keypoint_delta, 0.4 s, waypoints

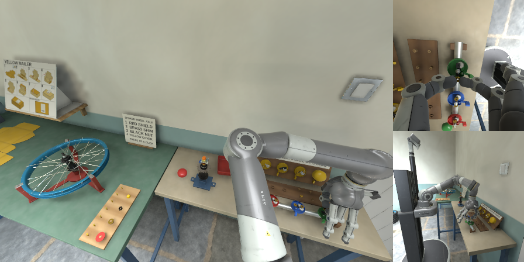R 531 653 304, -1 100 -4, -27 -4 -96, 4, tips 0 -16 159, 30 101 173, 0 11 160, -30 101 173. Base. Camera 734, 0 62 78, 100 0 0

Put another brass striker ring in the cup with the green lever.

R498514500499500496501500504t500503498i500500500m500495497r500500500 B500500501
